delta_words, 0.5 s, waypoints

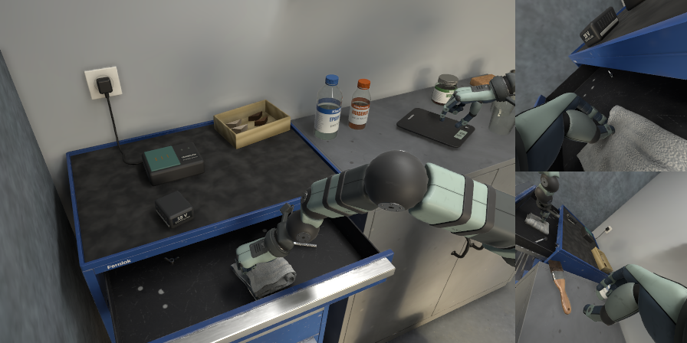R 503 538 913, -31 95 8, -92 -32 23, 18, tips 13 18 104, 13 61 106, 5 37 63, -8 34 55. L -28 769 625, -14 97 19, 97 10 24, 0, tips 13 -31 105, 14 -44 106, 5 -38 53, -8 -36 46. Camera 806, 0 61 79, 100 0 0

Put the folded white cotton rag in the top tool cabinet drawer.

R right 0 tipaway 0t500500500i500500500m500500499r500500500 L left 5 down 5 near 1 open 33t499523498i498473499m500501508r500502508
